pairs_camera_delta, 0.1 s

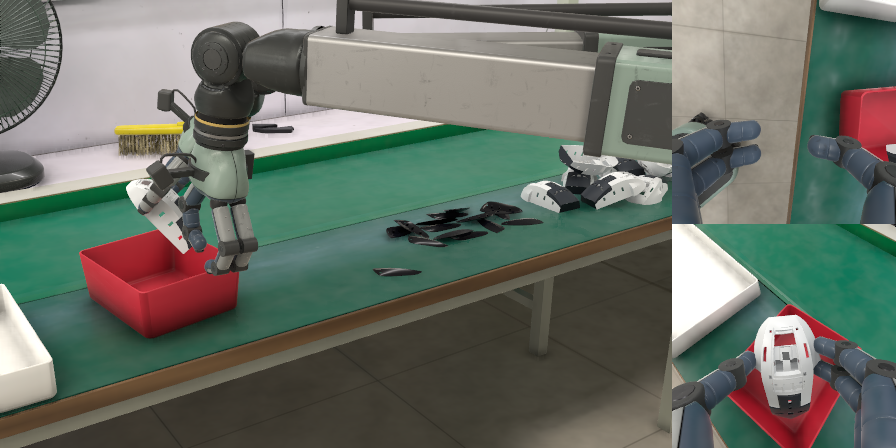R -246 -40 1169, -64 65 39, 16 -39 91, 50, tips 0 -34 145, 12 35 146, -12 33 146. L -147 43 994, -14 91 40, -56 -40 72, 38, tips 0 28 129, 12 -27 131, -12 -27 131. Camera 1306, -1 -93 -36

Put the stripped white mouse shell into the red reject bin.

R: position x=+0 y=+5 z=+2 grip=-15 thumb thumb_x=+0 thumb_y=+26 thumb_z=-8 index index_x=+0 index_y=-19 index_z=-3 middle middle_x=+0 middle_y=-18 middle_z=-5 | L: position x=+0 y=+0 z=+0 thumb thumb_x=+0 thumb_y=+0 thumb_z=+0 index index_x=+0 index_y=+0 index_z=+0 middle middle_x=+0 middle_y=-1 middle_z=+0
